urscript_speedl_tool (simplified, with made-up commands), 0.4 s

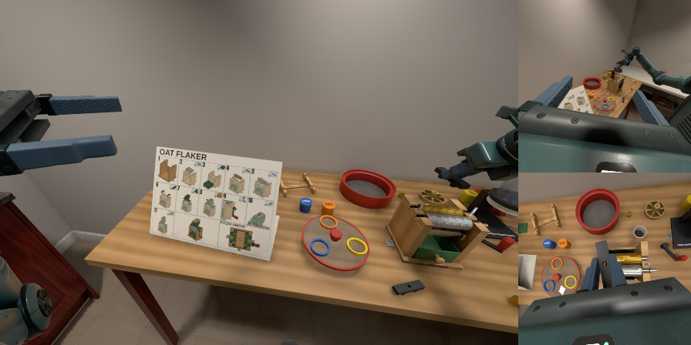R 481 274 402, -2 83 56, 100 1 2, 19. L -190 84 239, 90 7 44, 43 12 -90, 110. Base. Camera 1436, 0 56 83, 100 0 0

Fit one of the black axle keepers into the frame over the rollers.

right: speedl(in_tool([-0.015, -0.023, 0.026, -0.10, 0.00, 0.14]), a=5)
right: rq_move(255)
left: speedl(in_tool([0.000, 0.000, 0.000, 0.00, 0.00, 0.00]), a=5)
left: rq_move(0)
set_base([0.000, 0.000, 0.000])
